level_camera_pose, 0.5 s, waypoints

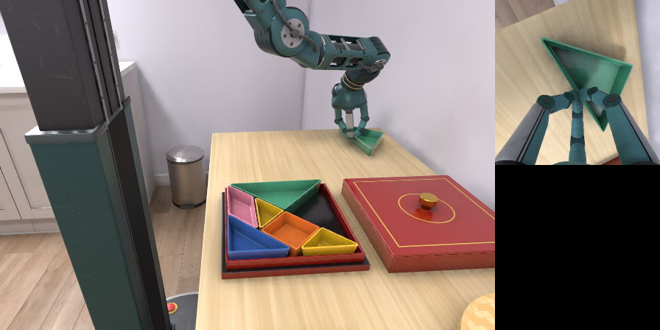R 302 350 863, 21 98 4, 65 -11 -75, 0, tips 0 -5 152, 9 5 152, -6 3 152. Base. Camera 1239, 0 46 89, 100 1 0
R576587466521598504565489425000t500500500i500500500m500500500 B500500500

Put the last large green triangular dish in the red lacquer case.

R578572458537592511580475445035t500527481i467480471m530483472 B501500500
